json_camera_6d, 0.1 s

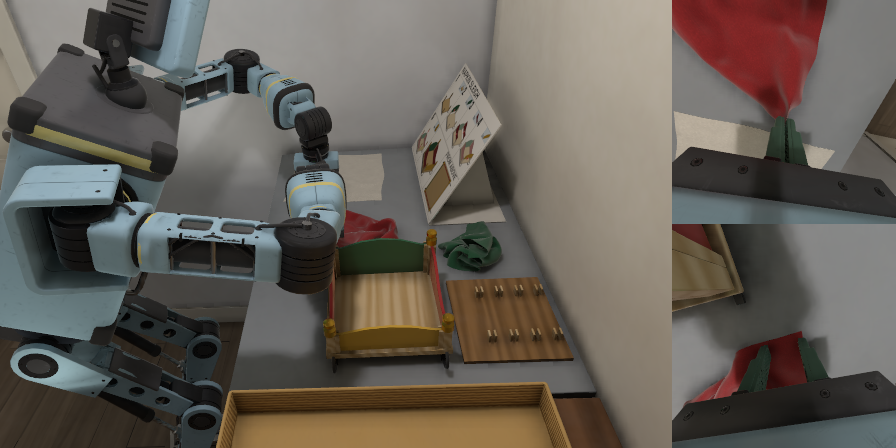R -32 79 1195, 7 81 58, -100 4 6, 38. L -43 -73 1359, 6 81 58, -100 4 5, 2. Base. Camera 1527, -7 -81 -58
{"right": {"position": [-0.032, 0.079, 1.195], "rotation": [-0.021, 0.578, -0.816, -0.997, 0.043, 0.056], "gripper": 0.038}, "left": {"position": [-0.043, -0.073, 1.359], "rotation": [-0.016, 0.579, -0.815, -0.998, 0.040, 0.047], "gripper": 0.002}, "base": [0.000, 0.000, 0.000]}

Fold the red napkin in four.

{"right": {"position": [-0.032, 0.082, 1.196], "rotation": [-0.021, 0.578, -0.816, -0.998, 0.043, 0.056], "gripper": 0.038}, "left": {"position": [-0.043, -0.073, 1.359], "rotation": [-0.017, 0.579, -0.815, -0.998, 0.039, 0.048], "gripper": 0.001}, "base": [0.000, 0.000, 0.000]}
